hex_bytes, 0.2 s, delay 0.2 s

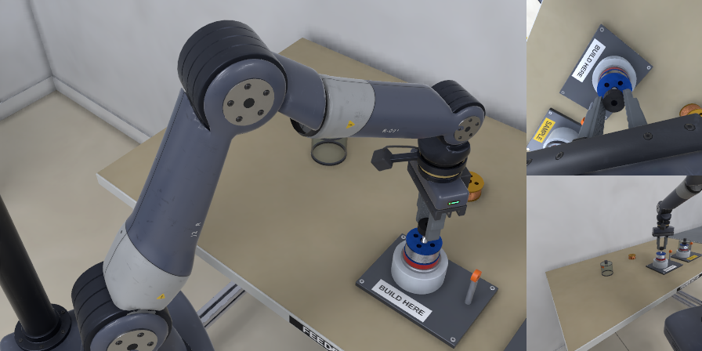R 232 756 669, 1 100 0, -20 0 98, 28. Base. Camera 891, -3 69 72, 100 4 0

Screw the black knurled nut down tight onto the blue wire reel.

80680884F800800800FFF800800800
